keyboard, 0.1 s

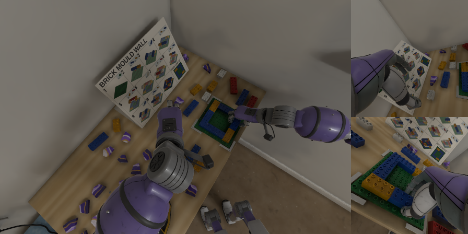R 272 737 250, -1 100 1, -83 -2 56, 29, tips 15 23 124, 25 67 126, 7 67 126, -10 43 56. L -15 491 167, -2 97 26, 8 26 -96, 71, tips 15 -4 124, 24 -90 125, 6 -90 126, -10 -40 66. Base. Camera 769, -2 94 35, 100 2 0

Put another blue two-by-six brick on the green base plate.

R> r7 z3 thumb 0 -1 0 index 0 2 0 middle 0 2 0
